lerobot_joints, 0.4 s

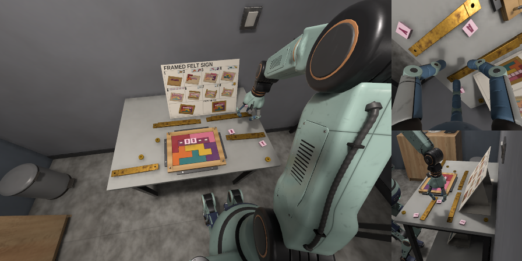R joints 16 21 102 4 47 -43, 449 -133 105, 0 0 -100, 91 42 0, 48, tips 0 -32 146, 28 16 147, -28 16 146. Torso joints 203. Base. Camera 45 200 656, 52 -7 -85, -14 -99 0
{"j1.pos": 16.1, "j2.pos": 21.4, "j3.pos": 102.1, "j4.pos": 4.1, "j5.pos": 46.8, "j6.pos": -43.3, "grip.pos": 34, "thumb_x.pos": 0.0, "thumb_y.pos": -32.2, "thumb_z.pos": 146.3, "index_x.pos": 27.6, "index_y.pos": 16.3, "index_z.pos": 147.1, "middle_x.pos": -27.5, "middle_y.pos": 15.6, "middle_z.pos": 146.4, "t1.pos": 202.6, "forward.pos": 0.0, "left.pos": 0.0, "turn_left.pos": 0.0}

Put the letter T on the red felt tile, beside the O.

{"j1.pos": 18.2, "j2.pos": 36.3, "j3.pos": 74.6, "j4.pos": 4.1, "j5.pos": 59.0, "j6.pos": -39.0, "grip.pos": 34, "thumb_x.pos": 0.0, "thumb_y.pos": -32.0, "thumb_z.pos": 146.3, "index_x.pos": 27.5, "index_y.pos": 16.3, "index_z.pos": 147.2, "middle_x.pos": -27.4, "middle_y.pos": 15.7, "middle_z.pos": 146.3, "t1.pos": 202.6, "forward.pos": -0.1, "left.pos": 0.1, "turn_left.pos": 0.0}
